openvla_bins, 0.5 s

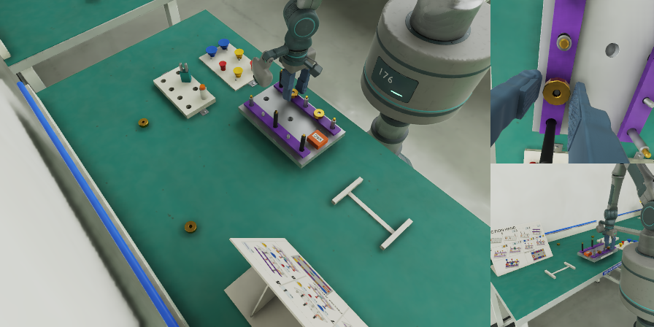R 129 -206 1028, -2 58 82, -84 44 -33, 37. Base. Camera 1652, -3 -54 -84

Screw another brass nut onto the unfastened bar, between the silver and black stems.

127 101 87 128 128 128 104 128 128 128
